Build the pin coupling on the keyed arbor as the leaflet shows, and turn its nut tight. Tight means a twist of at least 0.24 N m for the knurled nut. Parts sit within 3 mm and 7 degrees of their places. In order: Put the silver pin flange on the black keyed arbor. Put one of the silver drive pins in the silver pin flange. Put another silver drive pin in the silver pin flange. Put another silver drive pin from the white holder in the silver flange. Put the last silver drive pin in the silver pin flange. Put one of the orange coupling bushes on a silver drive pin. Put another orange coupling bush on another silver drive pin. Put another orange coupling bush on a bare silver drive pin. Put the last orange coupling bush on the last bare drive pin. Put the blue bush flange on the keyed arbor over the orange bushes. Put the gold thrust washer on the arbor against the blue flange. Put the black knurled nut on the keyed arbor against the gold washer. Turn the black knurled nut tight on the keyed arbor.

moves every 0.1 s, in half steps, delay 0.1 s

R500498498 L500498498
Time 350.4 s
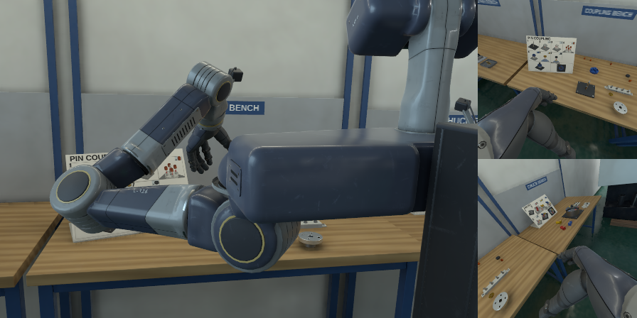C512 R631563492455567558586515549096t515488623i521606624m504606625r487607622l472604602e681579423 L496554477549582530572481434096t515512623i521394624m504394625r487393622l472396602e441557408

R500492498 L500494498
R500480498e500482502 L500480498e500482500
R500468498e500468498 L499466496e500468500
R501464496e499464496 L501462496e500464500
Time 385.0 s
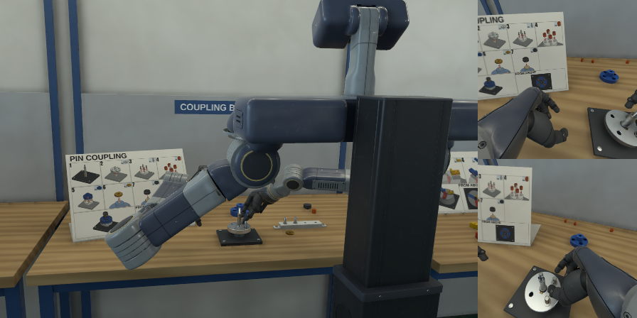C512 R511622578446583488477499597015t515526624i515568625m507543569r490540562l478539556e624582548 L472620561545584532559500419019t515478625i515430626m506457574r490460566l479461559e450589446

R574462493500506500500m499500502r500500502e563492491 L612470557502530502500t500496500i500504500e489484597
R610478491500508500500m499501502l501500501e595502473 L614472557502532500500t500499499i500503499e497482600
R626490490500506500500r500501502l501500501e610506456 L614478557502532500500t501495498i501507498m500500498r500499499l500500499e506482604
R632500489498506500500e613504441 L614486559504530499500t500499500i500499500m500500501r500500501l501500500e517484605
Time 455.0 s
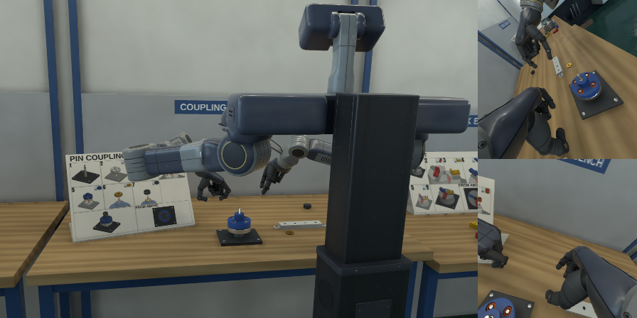C512 R530603599463593503492493599030t515516624i515578626m506543574r490541565l478540559e628578571 L486615589500600500405500469026t516482606i516424607m506456574r490460566l479461559e441563510

R582534595503486483500e556486484 L621514495500526500500
R582534597503486483500e545484488 L621516495500526502500
R582534597501486484500e531484492 L621516495500526502500
R582534595503488483500e520484497 L621516495500526500500
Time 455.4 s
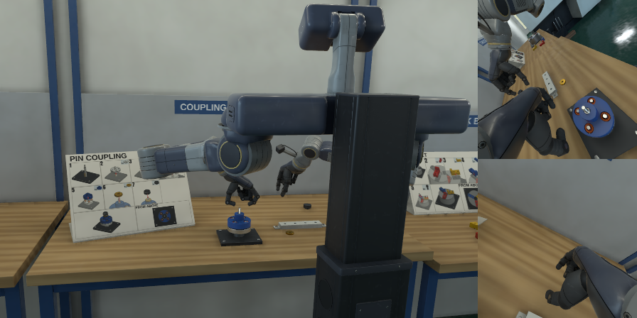C512 R548611621475597501480494598030t515516624i515578626m506543574r490540566l479539560e640575567 L512618588499600500401499489027t516482607i516424607m506456574r490460566l479461560e448564522

R582534595503488485500e510484500 L619516495500526500500
R580534594503486485500e501488504 L617518495502524500500
R580534594503488485500e488492510 L613526494502524500500
R575536588503488485500e476494514 L590544494500526500500
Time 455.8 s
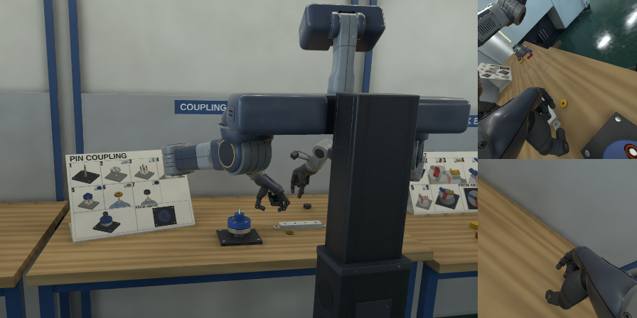C512 R567619642487599500470496595030t515516624i515578626m506543574r490540566l479539560e643572567 L538622588498600500400498509027t516482607i516424607m506456574r490460566l479461560e463565536

R565540578503486483500 L562560495500528500500
R537540546504490487500 L530554497502520498500
R508536513503494491500 L508538497502510498500
R497524496 L497520496
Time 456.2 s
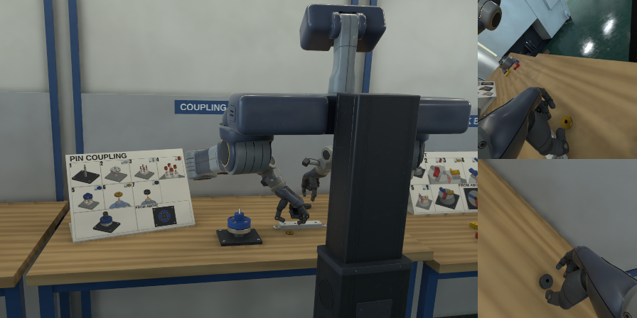C512 R581628659497600501461498592030t515516624i515578626m506543574r490540566l479539560e638571570 L553634587498600500404498527027t516482607i516424607m506456574r490460566l479461560e477571543

R497514492 L497510496
hold
hold
L500500498
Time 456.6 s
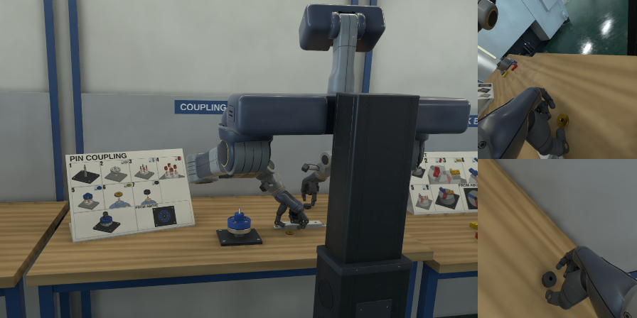C512 R581632659499600501460498592030t515516624i515578626m506543574r490540566l479539560e637573570 L553637587498600500404498528027t516482607i516424607m506456574r490460566l479461560e478573543

R498498498
hold
hold
hold
